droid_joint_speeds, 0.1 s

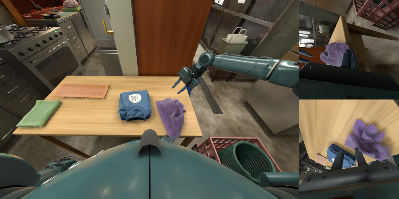R joints 91 43 -103 82 116 -59 -108, 538 -158 927, 3 48 -88, -66 -65 -38, 35. L joints 17 19 -83 115 -24 -53 142, 291 -117 808, 59 -63 -50, -35 36 -87, 3. Torso joints 402. Base. Head 0 49. Camera 107 0 1327, 66 0 -75, 0 -100 0

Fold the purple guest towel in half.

[0.09, -0.29, -0.14, -0.01, -0.14, -0.02, 0.84, 0.71, 0.00, 0.00, 0.00, 0.00, 0.00, -0.01, 0.00, 0.99, -0.001, 0.000, 0.000, 0.00, 0.00, 0.00]
